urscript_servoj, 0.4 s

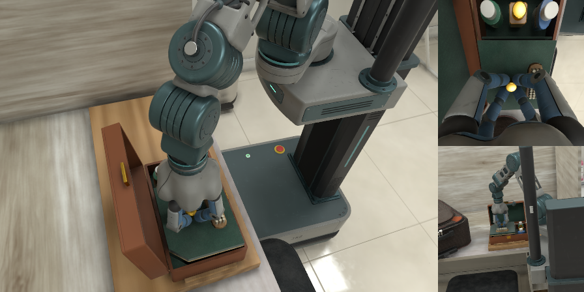R joints -42 -1 25 112 0 44 -94, 446 363 126, -1 0 -100, -74 67 1, 15, tips 0 -17 157, 17 0 157, 0 17 157, -17 0 156. Torso joints 583. Base. Camera 503 662 698, -21 -59 -78, -96 27 5
servoj([-0.7418, -0.0135, 0.4280, 1.9477, -0.0075, 0.7740, -1.6489])
rq_move(231)
set_thumb([0.000, -0.017, 0.157])
set_index([0.017, 0.000, 0.157])
set_middle([0.000, 0.017, 0.157])
set_ring([-0.017, 0.000, 0.156])
set_torso([0.583])
set_base([0.000, 0.000, 0.0000])

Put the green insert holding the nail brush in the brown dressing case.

servoj([-0.7362, -0.0129, 0.4776, 1.9266, -0.0186, 0.7717, -1.6475])
rq_move(254)
set_thumb([0.000, -0.002, 0.149])
set_index([-0.005, 0.000, 0.145])
set_middle([0.001, -0.006, 0.144])
set_ring([0.003, 0.000, 0.145])
set_base([0.000, 0.000, -0.0002])
